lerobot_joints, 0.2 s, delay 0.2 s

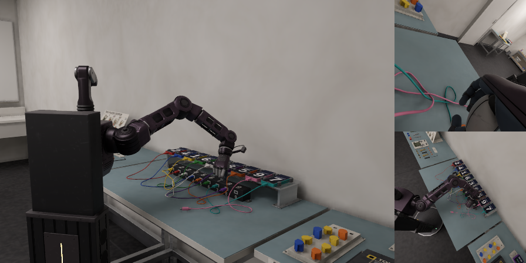R joints 118 27 127 79 10 72 -52, 271 -528 105, 0 0 -100, -98 21 0, 9, tips 14 24 90, 15 55 92, 5 37 62, -8 33 55, -18 33 49. Torso joints 645. Base. Camera -1143 -647 569, 97 16 -17, 17 -99 1
{"j1.pos": 118.2, "j2.pos": 26.6, "j3.pos": 127.0, "j4.pos": 78.8, "j5.pos": 10.1, "j6.pos": 71.9, "j7.pos": -51.6, "grip.pos": 11, "thumb_x.pos": 14.5, "thumb_y.pos": 24.0, "thumb_z.pos": 90.5, "index_x.pos": 14.9, "index_y.pos": 54.8, "index_z.pos": 91.7, "middle_x.pos": 4.8, "middle_y.pos": 37.0, "middle_z.pos": 62.4, "ring_x.pos": -8.4, "ring_y.pos": 33.4, "ring_z.pos": 55.4, "little_x.pos": -18.4, "little_y.pos": 33.4, "little_z.pos": 49.4, "t1.pos": 644.7, "forward.pos": 0.0, "left.pos": 0.0, "turn_left.pos": 0.0}

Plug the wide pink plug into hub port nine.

{"j1.pos": 121.7, "j2.pos": 27.9, "j3.pos": 124.3, "j4.pos": 88.8, "j5.pos": 22.6, "j6.pos": 76.5, "j7.pos": -33.7, "grip.pos": 11, "thumb_x.pos": 15.1, "thumb_y.pos": 23.3, "thumb_z.pos": 90.6, "index_x.pos": 14.9, "index_y.pos": 54.5, "index_z.pos": 91.5, "middle_x.pos": 4.7, "middle_y.pos": 37.1, "middle_z.pos": 62.7, "ring_x.pos": -8.4, "ring_y.pos": 33.4, "ring_z.pos": 55.4, "little_x.pos": -18.1, "little_y.pos": 33.1, "little_z.pos": 50.4, "t1.pos": 645.5, "forward.pos": 0.1, "left.pos": -0.1, "turn_left.pos": 0.0}
